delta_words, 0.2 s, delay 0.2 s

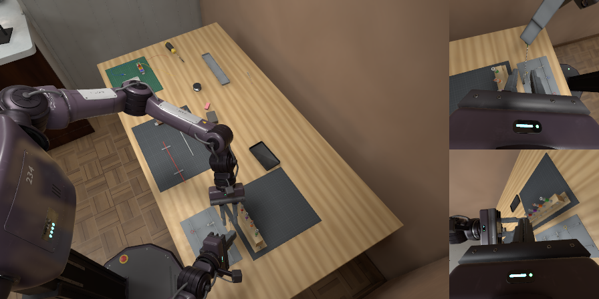R -18 878 270, 44 53 72, 8 78 -63, 1. L -24 919 332, 8 78 -63, -99 0 -13, 26. Base. Camera 1905, -4 83 55, 100 5 0

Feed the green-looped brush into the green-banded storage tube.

R right 2 ccw 1 close 1 L left 2 up 3 away 12 tipaway 0 B500500500
